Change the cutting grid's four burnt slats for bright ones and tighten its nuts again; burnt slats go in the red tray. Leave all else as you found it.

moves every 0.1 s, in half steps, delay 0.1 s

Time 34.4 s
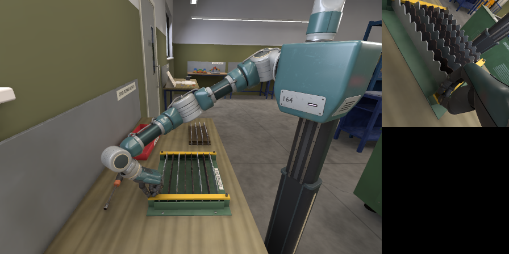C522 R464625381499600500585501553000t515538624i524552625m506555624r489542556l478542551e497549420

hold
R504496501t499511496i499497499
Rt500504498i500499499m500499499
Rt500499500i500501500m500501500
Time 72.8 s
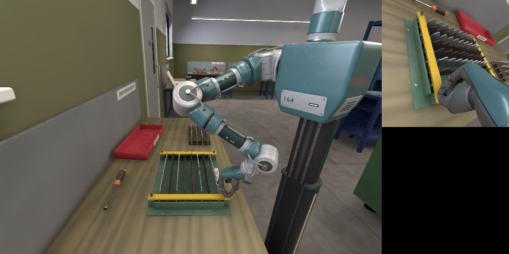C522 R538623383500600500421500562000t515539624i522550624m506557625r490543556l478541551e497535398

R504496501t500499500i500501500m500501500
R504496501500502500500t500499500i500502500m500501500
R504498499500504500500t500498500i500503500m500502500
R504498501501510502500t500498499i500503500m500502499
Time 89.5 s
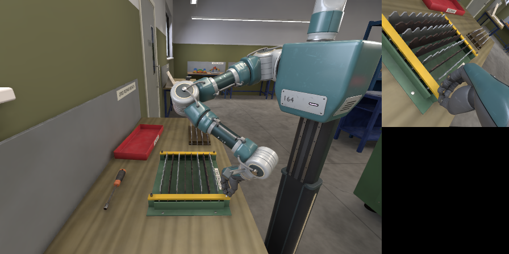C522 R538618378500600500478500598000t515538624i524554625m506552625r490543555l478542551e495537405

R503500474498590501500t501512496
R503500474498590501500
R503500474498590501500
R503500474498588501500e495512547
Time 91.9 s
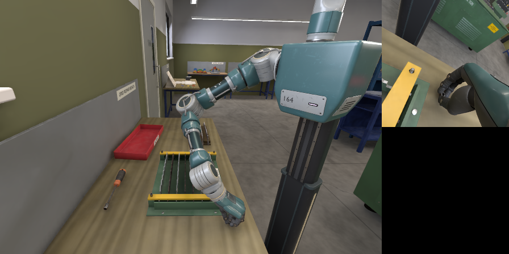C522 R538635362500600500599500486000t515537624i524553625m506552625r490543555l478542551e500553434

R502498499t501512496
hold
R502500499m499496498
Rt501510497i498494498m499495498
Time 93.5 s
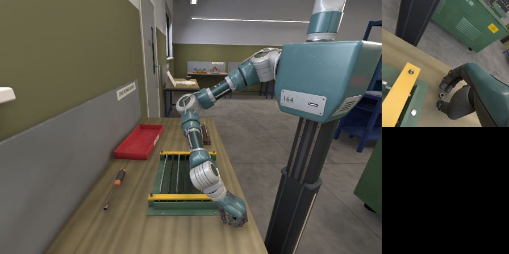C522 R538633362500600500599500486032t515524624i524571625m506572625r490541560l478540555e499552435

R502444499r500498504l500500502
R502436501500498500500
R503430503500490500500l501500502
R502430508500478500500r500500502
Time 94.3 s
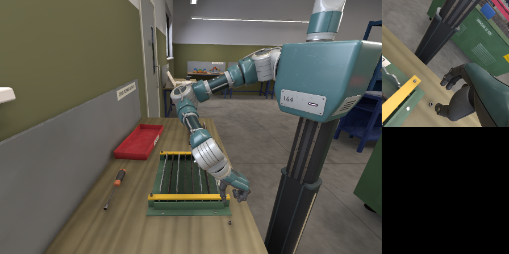C522 R538613370500600499590501543036t514521625i524573625m507573625r490540566l478540559e493542430

R503502537502412499500e496490453
R503500537502412499500e496488453
R502500535502414501500
R502500535502414501500
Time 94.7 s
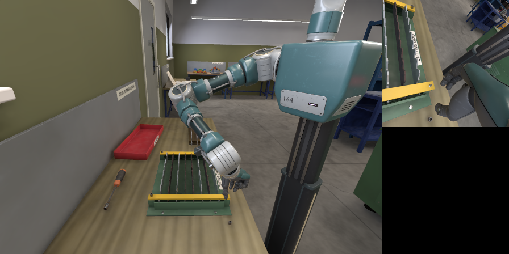C522 R537613377500600499552501585036t514521625i524573625m507573625r490540566l478540559e492539421

R504504534504414501500
R503508532504420501500
R504518522502448499500
R504528507500478500500
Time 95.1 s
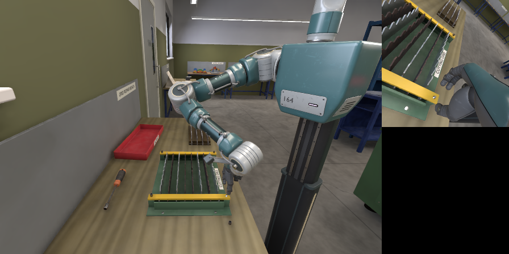C522 R538616383500600500499500600036t514521625i524573625m507573625r490540566l478540559e493538415

R502522501
hold
hold
hold
hold
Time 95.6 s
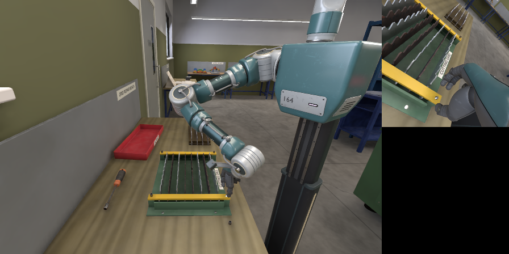C522 R538618383500600500498500600036t514521625i524573625m507573625r490540566l478540559e494540415

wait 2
R503500497
hold
R504498499
hold
R502502499
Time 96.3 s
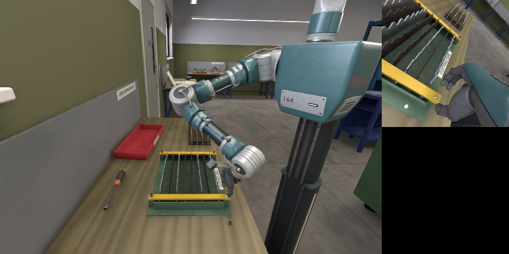C522 R538618383500600500498500600036t514521625i524573625m507573625r490540566l478540559e494540415

R502520499
R502536499
R502540499
R502532499
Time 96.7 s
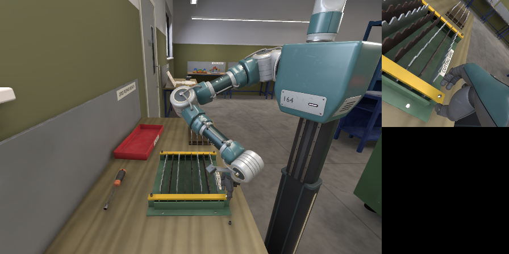C522 R538624383500600500498500600036t514521625i524573625m507573625r490540566l478540559e495543414

R502518499
hold
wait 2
Rt501507499i500496500m500496500
hold
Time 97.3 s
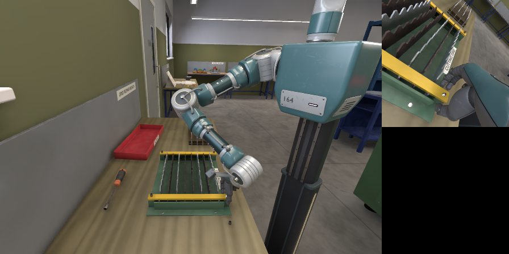C522 R538627383500600500498500600036t514521625i524573625m507572625r490540566l478540559e496544414

Rt500506500m500496501
Rt500503500i500497500m500496500
Rt500503500i500497500m500495500
Rt500504500i500497501m500494500
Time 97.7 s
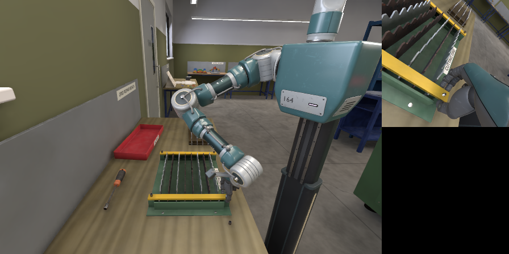C522 R538627383500600500498500600024t515528624i524568625m507567625r490540566l478540559e496544414

Rt500501500i500497501m500499500
Rt500499500i500495500m500500499
hold
Rt501513497i499494498m499492498r500500499l501500499
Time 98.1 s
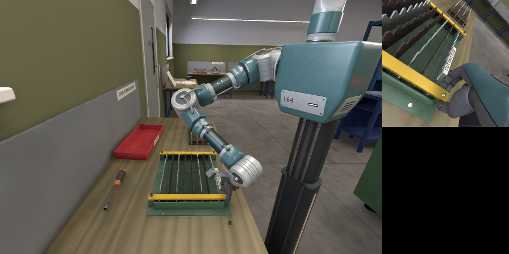C522 R538627383500600500498500600022t515528625i524564626m507565625r490540566l478540559e496544414

Rt502526492i498490497m499487496r500500497l501500497
Rt504533487i497485495m499484494
Rr500500497l500500497
Rm499484493r500500497
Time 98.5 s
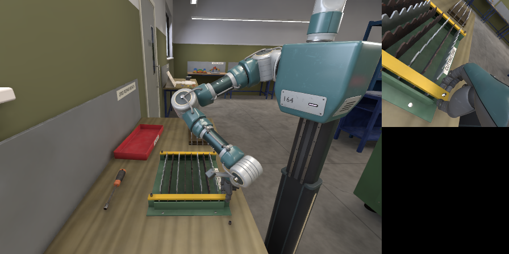C522 R538627383500600500498500600018t515531624i523564625m506564625r490540562l479540556e496544414

R502494499501502498500i498484495r500500497l500500498
R502482499501502496500t503531487r500500497l501501498e493484504
R499474498500500492500
R501472496500500492500i498485494r500501497l500501498
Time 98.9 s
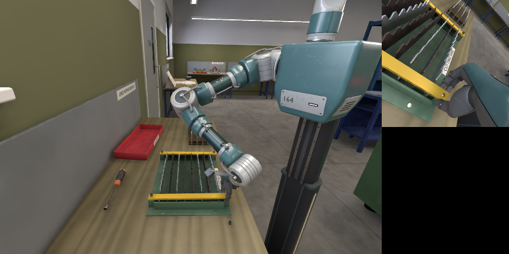C522 R538624383504600500499500600018t515531624i524564626m506564625r490540559l479540554e494542415

R500480479500508494500
R500490450499520498500
R497500426500530500500r500501499l500501498
R492504411501536502500
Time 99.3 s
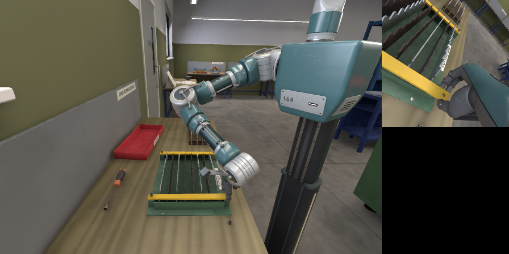C522 R537622374506600500512500599018t514531624i524564625m506564625r490541557l478541552e495542411

R484506405499538504500
R478510404500538506500i498485495r499501499
R471514410500538508500
R469516417500536508500
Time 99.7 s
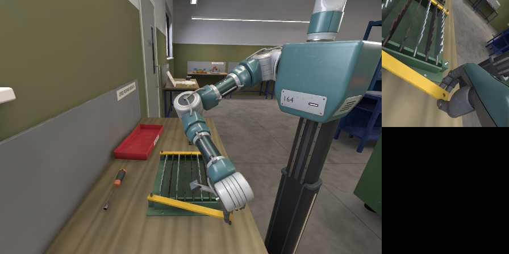C522 R532624353503600500540499592018t514531624i524564625m506564625r490542556l478542551e501545399

R472520435502528508500
R484524459503518510500e525506457
R494520479503508510500
hold
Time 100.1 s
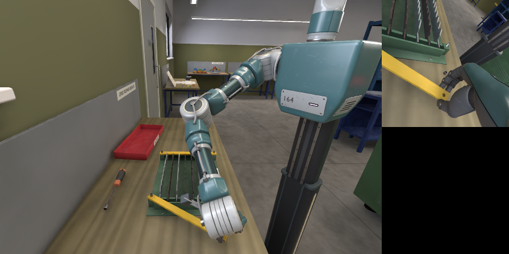C522 R527629343497600503553499585018t515531624i524564625m506564625r490542556l478542551e506547390

hold
R502500501
hold
R502500499501500502500
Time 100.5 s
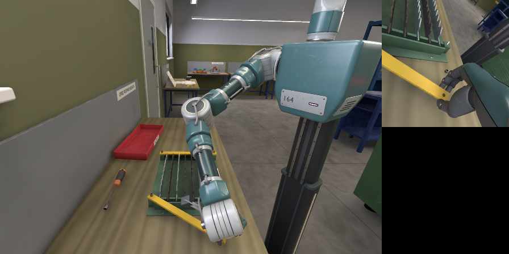C522 R527630343497600503553500585018t515531624i524564625m506564625r490542556l478542551e506547390

R502504499501500504500
hold
R502502501
hold
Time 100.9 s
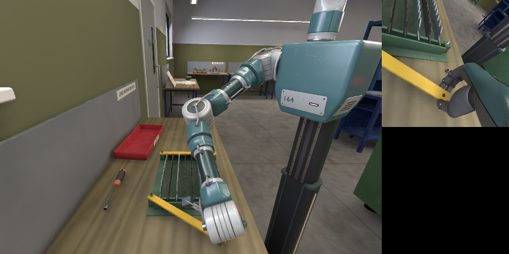C522 R527630343495600503553500585018t515530625i524563625m506563625r490542556l478542551e506547390

hold
R502502499t502517495i499493498m500492497
Rt500501500i500499500m500499500
Rt500499500i500501500m500501500
Rt500500499i500502500m500502500
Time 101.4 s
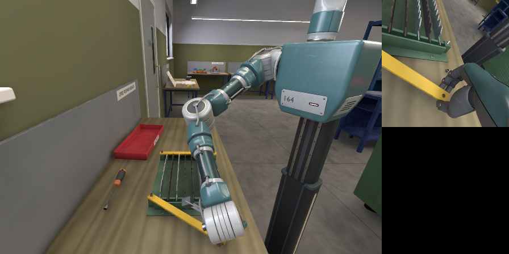C522 R527630343495600503553500585021t515527625i524564625m506564625r490542556l478542551e507547390

Rt500500499i500503500m500503500
R502494501500502500500t500499500i500503500m500503500
R502476501t500492500i500508500m500508500r500500503l500499503
R502456499498500499500t500492500i500506500m500506500r500499504
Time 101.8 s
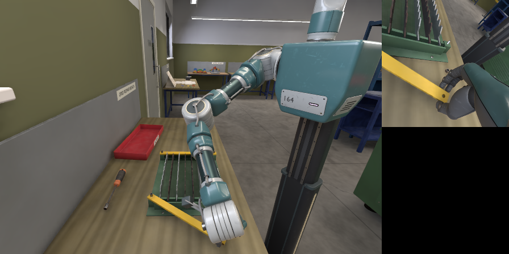C522 R527629343495600503554500584029t514525625i524569625m506569625r490542557l478542551e506546390

R502440499497500497500t501495500r501497505l501498506
R502434501496508495500t501500500r500499505l500499503
R503438510496534495500r500500504l500500503e468476541
R503446516497562497500t500501500r500501503l500500502e465484565
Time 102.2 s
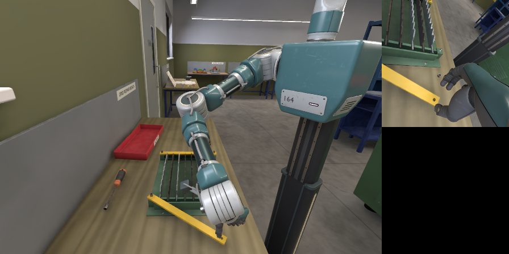C522 R527614345499600501567500574037t515521625i524573625m506572625r490540564l478540557e500541396

R504462522498582499500r500500502e468498582
R507480523498590499500r500500502e476508595
R509492522498592499500l500500501e484512601
R508498521498592501500e491512603
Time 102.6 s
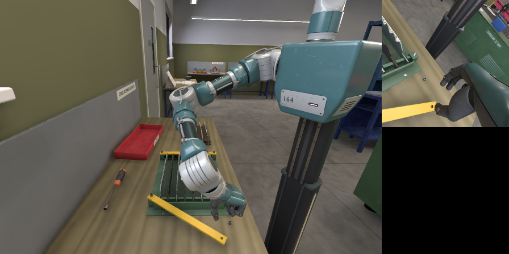C522 R528610349500600500599500517037t515521625i524573625m506572625r490540566l478540558e494541416

R509500522498592501500e496508606
R507500523498592501500l501499501
R507500525498590501500
R507500525498590501500
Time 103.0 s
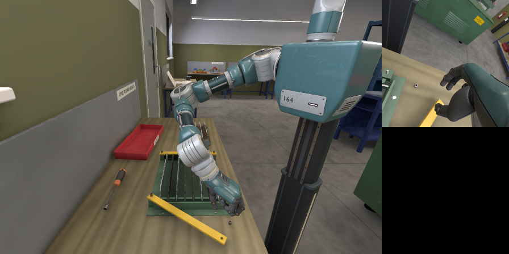C522 R528609354499600500591501458037t515521625i524573625m506572625r490540566l479539559e495543439

R510500526500592500500
R510500526500592500500
R512500526498590501500e542522586
R512500528498590501500e557542579
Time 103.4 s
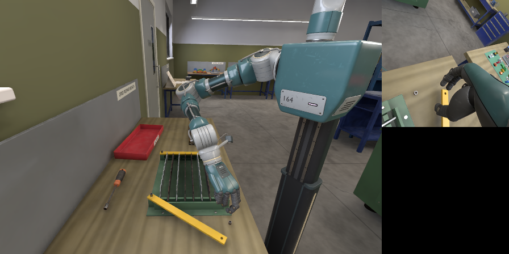C522 R530609360500600501544501410037t515521625i524573625m506572625r490540566l479539560e501544458

R511502530500592500500e562546567
R507502531501592502500e564548554
R507500531499592504500e566552541
R508500535499592504500
